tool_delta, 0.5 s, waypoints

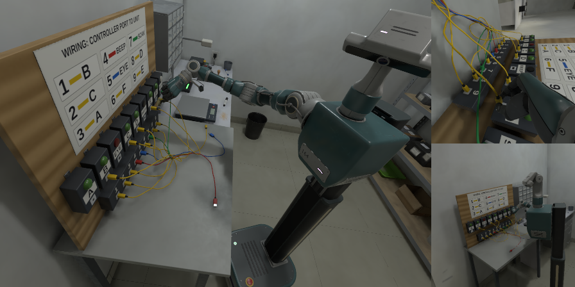R -191 559 956, -72 69 6, -9 0 -100, 3, tips 16 33 123, 16 57 125, 7 45 63, -10 43 56, -22 42 51. Base. Camera 1562, 10 65 76, 99 -15 0

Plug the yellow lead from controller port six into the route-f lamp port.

R492499507500500500497t501512497i502488496m500499501r500500500l501499500 B500500500
